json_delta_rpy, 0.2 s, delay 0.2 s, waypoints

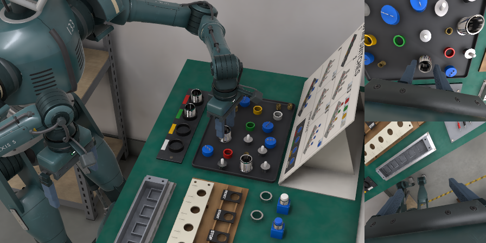R 379 -243 240, 0 0 -100, 0 -100 0, 110. L 457 238 46, 1 0 -100, 1 -100 0, 41. Base. Camera 1076 -783 1195, -44 58 -68, 82 57 -4

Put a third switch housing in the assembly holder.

{"right": {"position": {"x": 0.0, "y": 0.6, "z": -0.1}}, "left": {"position": {"x": -0.8, "y": 0.4, "z": -10.6}, "rotation": {"roll": -0.6, "pitch": 0.2, "yaw": -0.4}}, "base": {"forward": 0.2, "left": 0.6, "turn_left": 0.0}}
